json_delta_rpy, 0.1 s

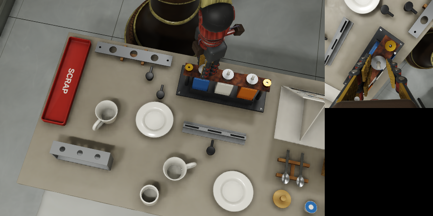R 457 395 160, 0 0 -100, -52 -86 0, 33. Camera 965 582 1221, -29 -19 -94, -57 82 0

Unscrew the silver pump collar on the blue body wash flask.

{"arm": {"position": {"x": 0.3, "y": 0.1, "z": 0.2}, "rotation": {"roll": -0.2, "pitch": -0.1, "yaw": 12.6}, "grip": 0.19}}
